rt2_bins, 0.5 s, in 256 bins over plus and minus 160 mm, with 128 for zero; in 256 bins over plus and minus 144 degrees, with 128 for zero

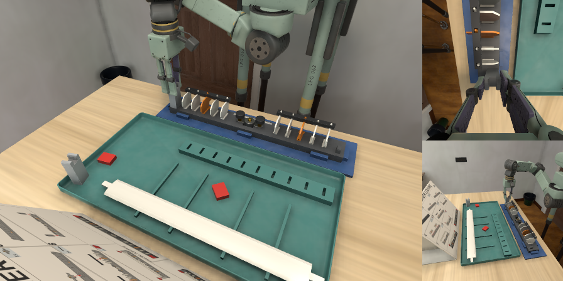R 532 -139 97, 0 0 -100, 99 11 0, 29. Base. Camera 1009 312 468, -61 -42 -67, -55 83 -2

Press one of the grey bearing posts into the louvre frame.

0 128 129 136 128 128 128 213 128 128 128
